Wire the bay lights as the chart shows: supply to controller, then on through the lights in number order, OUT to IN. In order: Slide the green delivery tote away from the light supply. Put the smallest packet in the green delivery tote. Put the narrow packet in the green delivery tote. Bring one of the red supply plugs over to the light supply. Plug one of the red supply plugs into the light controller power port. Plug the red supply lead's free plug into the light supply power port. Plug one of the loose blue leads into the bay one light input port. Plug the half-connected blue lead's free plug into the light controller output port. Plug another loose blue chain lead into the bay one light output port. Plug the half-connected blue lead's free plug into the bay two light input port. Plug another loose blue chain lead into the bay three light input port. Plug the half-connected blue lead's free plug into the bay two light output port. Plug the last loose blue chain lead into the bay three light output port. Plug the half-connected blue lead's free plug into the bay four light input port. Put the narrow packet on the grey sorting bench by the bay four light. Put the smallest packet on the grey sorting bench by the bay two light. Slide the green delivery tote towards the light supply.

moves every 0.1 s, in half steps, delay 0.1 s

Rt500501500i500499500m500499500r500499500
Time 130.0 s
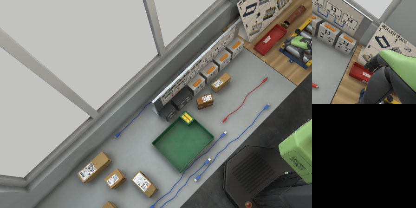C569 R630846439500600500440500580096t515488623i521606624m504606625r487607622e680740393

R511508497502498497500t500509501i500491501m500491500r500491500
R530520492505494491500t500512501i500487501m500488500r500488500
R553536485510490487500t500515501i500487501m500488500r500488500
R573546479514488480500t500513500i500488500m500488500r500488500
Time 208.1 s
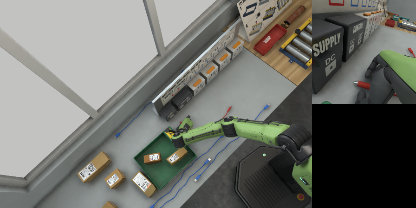C569 R475905362477593530568494573020t517521606i517568608m507543574r490540565e540847338

R503468499505498503500t497499500
R503462502510496511500t500503500
R506466501509492520500t502506500
R507472500510490522500
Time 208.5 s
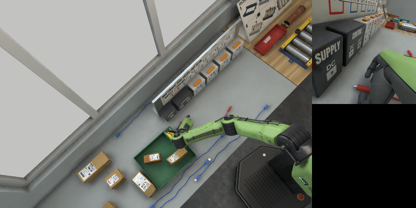C569 R475899362472590533566493575020t515521607i517568608m507543574r490540566e543847343

R504472500509490520500
R503476499505492515500
R503482499504494509500
R502490501501496505500
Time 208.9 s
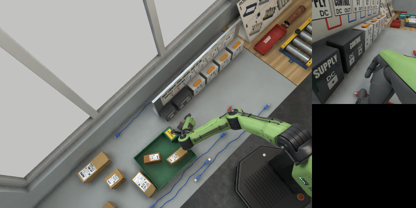C569 R476894362458584535562498579016t517525606i517568608m507543574r490540566e548847350

hold
R500500500
R501500498500500500500
R501500498
R500500500500498500500t500502500i500497500
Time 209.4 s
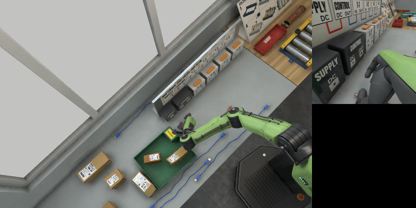C569 R476893362456583535561498579016t517525606i517568608m507543574r490540566e548847350

R497500501499492497500
R493498503501484494500t501503500
R491494504503474490500t501501499i501497499
R487492502504468489500t501501500i500500499
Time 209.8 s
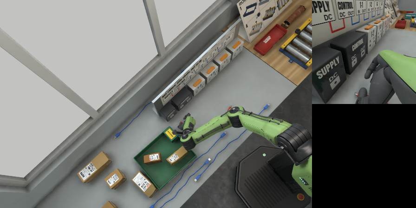C569 R475893362456584533554496584012t517528606i517565608m507543574r490540566e549846352

R487490502505464487500i500501500
R488490500505464487500
R488490500508466486500
R488490497508466486500
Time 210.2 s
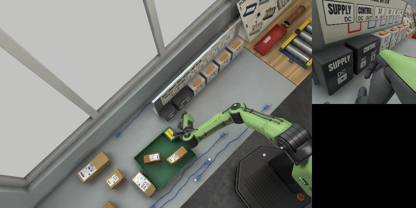C569 R472891362457587525531489594011t518528606i518566608m507543574r490540566e551843357

R489490496508466486500
R489488496510464487500
R490490497511466486500
R490490494511466486500
